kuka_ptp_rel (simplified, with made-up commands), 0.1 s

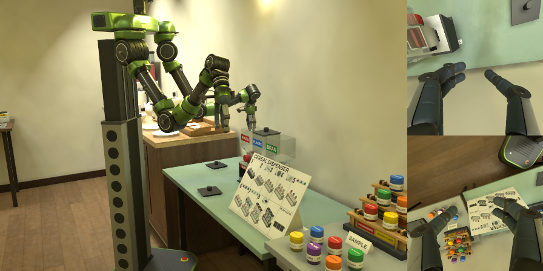R joints 23 33 107 -25 -105 -154, 563 -470 1220, 0 1 -100, -45 89 1, 65, tips 0 -41 145, 12 40 146, -12 40 146. L joints 19 18 94 -40 -111 -98, 518 434 1028, 3 -4 -100, -43 90 -5, 34, tips 0 26 146, 12 -25 146, -12 -25 147. Torso joints 764. Base. Camera 886 -1807 1494, -28 94 -22, 96 28 -4

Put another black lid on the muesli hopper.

R: GRIP(64.8)
L: PTP_REL {A1 1.50, A2 -1.97, A3 0.63, A4 -0.30, A5 0.65, A6 1.06}
